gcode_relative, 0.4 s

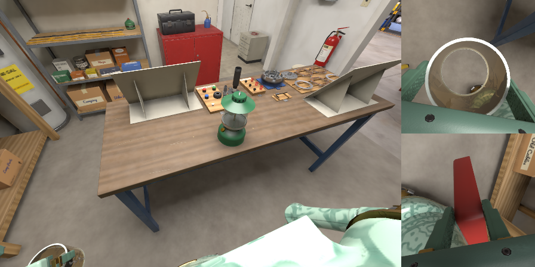R 42 -422 639, -54 1 -84, -77 -40 49, 40. L 295 382 847, 37 5 -93, 10 -99 -1, 103. Base. Head -20 47. Camera 119 -27 1443, 64 -23 -73, -34 -94 0

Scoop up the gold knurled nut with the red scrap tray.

T1 G91 G1 X-34.0 Y-66.0 Z11.4 A-1.0 B7.1 C34.5 S26.3
T2 G91 G1 X25.0 Y13.0 Z52.8 A-0.2 B-0.1 C2.7 S93.5
